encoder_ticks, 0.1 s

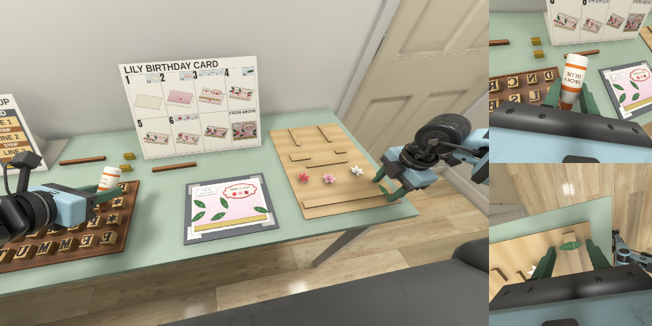R joints 95 83 -78 108 -96 80 -65, 418 -476 19, 0 0 -100, -100 0 0, 57. L joints 91 78 -73 136 46 -48 46, 488 261 109, 67 -32 -66, -43 -90 0, 33. Torso joints 385. Base. Head -10 49. Camera 199 -14 478, 64 -12 -76, -18 -98 0
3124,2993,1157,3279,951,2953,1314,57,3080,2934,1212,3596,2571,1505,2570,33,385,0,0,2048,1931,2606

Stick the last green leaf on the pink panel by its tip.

3124,2993,1157,3279,951,2953,1314,54,3080,2934,1212,3596,2571,1505,2570,23,385,0,0,2048,1932,2606
